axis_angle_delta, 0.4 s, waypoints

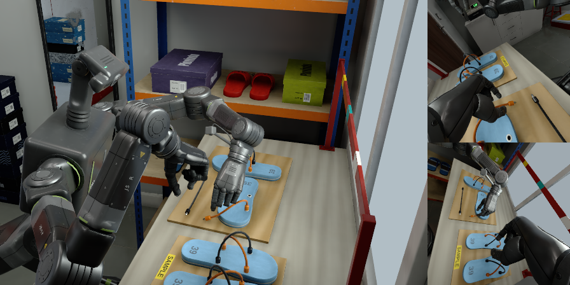R 427 -281 255, 0 1 -100, 67 74 0, 11, tips 15 29 124, 15 65 125, 6 44 74, -10 40 66, -21 39 60. L 488 -78 72, -24 4 -97, 17 99 0, 10, tips 15 -29 124, 15 -65 125, 6 -44 74, -10 -40 66, -22 -39 60. Base. Camera 537 -1055 766, -5 89 -45, 100 8 3

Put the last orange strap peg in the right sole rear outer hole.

right position: 0.0 0.0 0.0; gripper: 1.1; thumb: 0.0 0.0 0.0; index: 0.0 0.0 0.0; middle: 0.0 0.0 -0.1; ring: 0.0 0.0 0.0; little: 0.1 0.0 -0.1
left position: -1.5 -0.1 -4.7; rotation: -0.08 -0.79 -0.61 2.4; thumb: 0.0 0.0 0.0; index: -0.1 0.0 0.0; middle: -0.1 0.0 0.0; ring: 0.0 0.0 0.0; little: 0.0 0.0 -0.1
base: 0.0 0.0 0.0
